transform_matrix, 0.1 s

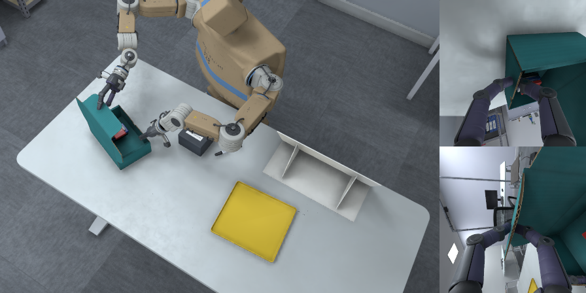R 641 -22 237, 83 49 -26, -23 -13 -97, 0, tips 0 -9 143, 0 5 143. L 519 75 64, 33 -48 -81, 94 21 26, 0, tips 0 8 145, 0 -5 145. Base. Camera 884 1024 1602, -33 -41 -85, -82 57 5
right matrix: 0.508 -0.225 0.831 0.641 -0.861 -0.128 0.492 -0.022 -0.004 -0.966 -0.259 0.237; gripper: 0.000; thumb: 0.000 -0.009 0.143; index: 0.000 0.005 0.143
left matrix: -0.043 0.942 0.332 0.519 0.850 0.209 -0.484 0.075 -0.525 0.261 -0.810 0.064; gripper: 0.000; thumb: 0.000 0.008 0.145; index: 0.000 -0.005 0.145
base: 0.000 0.000 0.000

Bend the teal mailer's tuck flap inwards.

right matrix: 0.508 -0.310 0.803 0.637 -0.861 -0.183 0.474 -0.023 0.000 -0.933 -0.360 0.247; thumb: 0.000 -0.011 0.142; index: 0.000 0.006 0.143
left matrix: -0.043 0.941 0.334 0.520 0.849 0.211 -0.484 0.075 -0.527 0.263 -0.808 0.065; thumb: 0.000 0.010 0.145; index: 0.000 -0.006 0.145
